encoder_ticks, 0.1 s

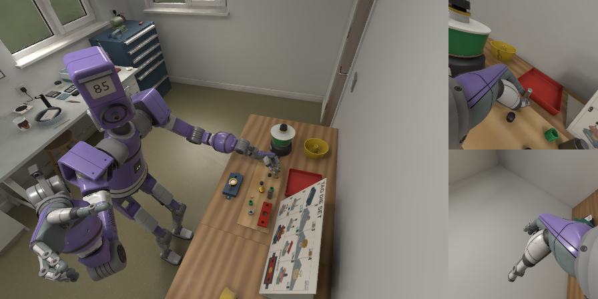R joints 82 42 23 131 22 -99 98, 410 -428 628, 97 20 16, 19 -98 8, 96, tips 15 -12 123, 21 106 124, 4 106 125, -13 107 122. L joints 45 28 -15 81 16 -37 85, 671 277 51, 62 -53 -58, -65 -76 1, 1, tips 15 -36 125, 16 -59 126, 7 -44 74, -10 -40 65. Torso joints 468. Base. Camera 728 -493 1009, -28 63 -72, 94 34 -7
2982,2531,2308,3540,2295,920,3160,96,15,-12,123,21,106,124,4,106,125,-13,107,122,2558,2371,1880,2969,2231,1625,3016,1,15,-36,125,16,-59,126,7,-44,74,-10,-40,65,468,0,0,2048

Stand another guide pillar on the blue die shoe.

2982,2532,2308,3540,2295,920,3160,96,15,-12,123,21,106,124,4,106,125,-13,107,122,2560,2375,1882,2984,2234,1609,3017,0,16,-44,122,17,-51,123,7,-44,71,-10,-40,63,468,0,0,2048
